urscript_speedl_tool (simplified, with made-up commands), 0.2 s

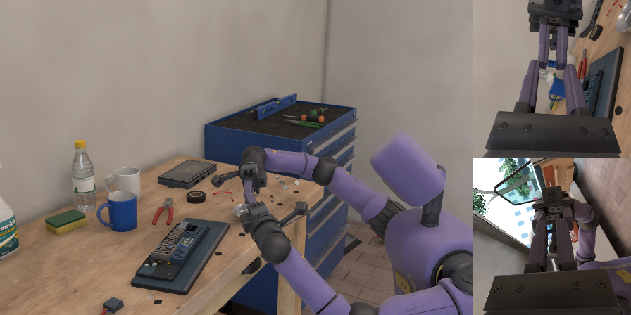R 31 476 1102, -11 24 -97, 19 96 22, 10. L 37 481 1076, -27 -16 95, 18 96 21, 27. Camera 1518, 0 32 95, 100 -1 0

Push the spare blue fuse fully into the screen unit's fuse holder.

right: speedl(in_tool([0.000, 0.000, 0.000, 0.00, 0.00, 0.00]), a=5)
right: rq_move(255)
left: speedl(in_tool([0.000, 0.000, 0.000, 0.00, 0.00, 0.00]), a=5)
left: rq_move(144)
